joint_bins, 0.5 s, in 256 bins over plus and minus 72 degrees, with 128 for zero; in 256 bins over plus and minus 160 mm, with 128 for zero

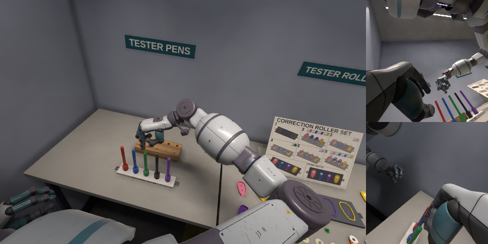R joints 89 51 -69 108 122 -64 -52, 579 -61 1042, -16 27 -95, -15 94 29, 0, tips 30 55 100, 26 61 154, 8 54 93. L joints -35 9 16 137 147 -50 -123, 293 177 967, 78 -57 -26, -21 15 -96, 30, tips 22 -33 154, 30 -83 155, 6 -84 154. Torso joints 487. Base. Camera 74 -304 1598, 79 13 -60, 23 -97 8

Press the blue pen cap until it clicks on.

131 121 124 128 124 133 134 0 128 128 128 128 127 127 128 128 128 128 128 128 128 128 128 128 64 128 128 128 128 128 128 128 128 128 128 128 128 128
